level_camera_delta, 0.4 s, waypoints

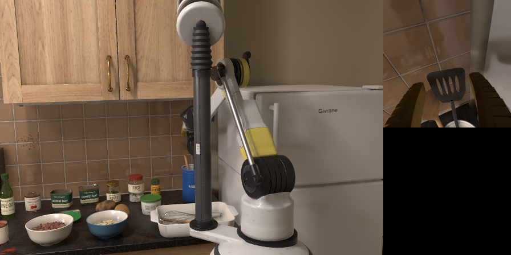R 6 315 1895, 5 47 88, 100 -1 -5, 82. Camera 625, 0 15 99, 100 2 0

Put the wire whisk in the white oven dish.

R484499499501501494460
